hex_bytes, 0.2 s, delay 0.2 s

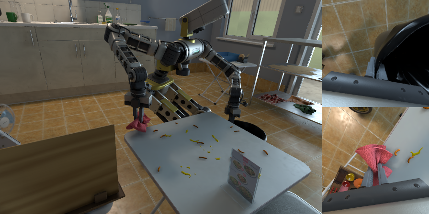R -85 422 783, 0 100 1, 97 0 -24, 14. L 454 582 1041, 1 99 -12, 8 -12 -99, 6. Base. Camera 1012, 2 41 91, 100 -4 0

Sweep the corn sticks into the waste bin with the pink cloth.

80090A86A800800800EF5800800800800800800FEF800800800
